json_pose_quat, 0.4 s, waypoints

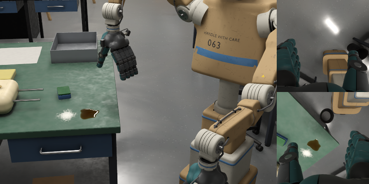R 380 -418 1098, 0 0 -100, 0 100 0, 156, tips 0 -96 181, 43 93 184, 14 93 184, -14 93 184, -43 93 184. L 662 242 838, 0 0 -100, 0 -100 0, 156, tips 0 97 180, 43 -93 183, 14 -93 183, -14 -93 183, -43 -93 183. Camera 1524 655 1731, -70 -57 -44, -63 78 0
{"right": {"position": [0.380, -0.418, 1.098], "rotation": [0.001, 0.000, 1.000, 0.001], "gripper": 0.156, "thumb": [0.000, -0.096, 0.181], "index": [0.043, 0.093, 0.184], "middle": [0.014, 0.093, 0.184], "ring": [-0.014, 0.093, 0.184], "little": [-0.043, 0.093, 0.184]}, "left": {"position": [0.662, 0.242, 0.838], "rotation": [0.001, -1.000, 0.000, 0.001], "gripper": 0.156, "thumb": [0.000, 0.097, 0.180], "index": [0.043, -0.093, 0.183], "middle": [0.014, -0.093, 0.183], "ring": [-0.014, -0.093, 0.183], "little": [-0.043, -0.093, 0.183]}}

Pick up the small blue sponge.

{"right": {"position": [0.384, -0.437, 1.100], "rotation": [-0.002, -0.032, 0.999, -0.005], "gripper": 0.144, "thumb": [0.000, -0.085, 0.181], "index": [0.043, 0.082, 0.184], "middle": [0.014, 0.082, 0.184], "ring": [-0.014, 0.082, 0.184], "little": [-0.043, 0.082, 0.184]}}
